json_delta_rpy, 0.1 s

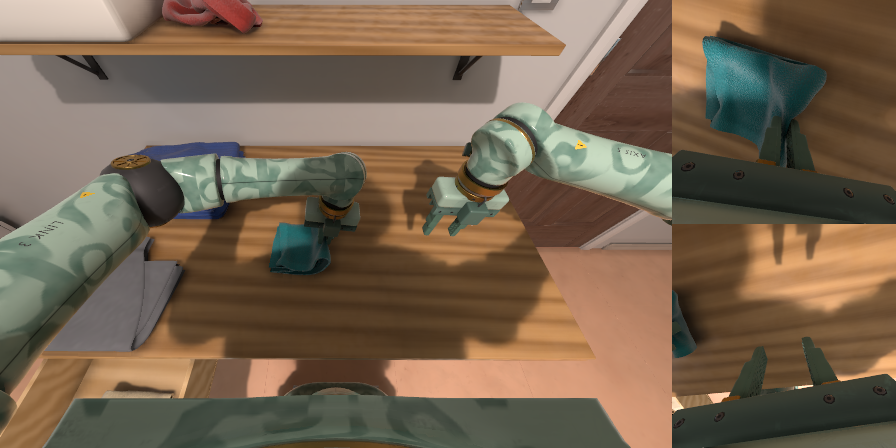R 431 -212 922, 1 9 -100, 2 -100 -9, 45. L 468 27 826, -1 20 -98, 1 -98 -20, 9. Base. Head 0 54. Camera 153 0 1327, 58 0 -81, 0 -100 0

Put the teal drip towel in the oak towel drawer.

{"left": {"position": {"x": -0.4, "y": 6.0, "z": 6.6}, "rotation": {"roll": -0.5, "pitch": 0.1, "yaw": 0.0}, "grip": 0.04}}
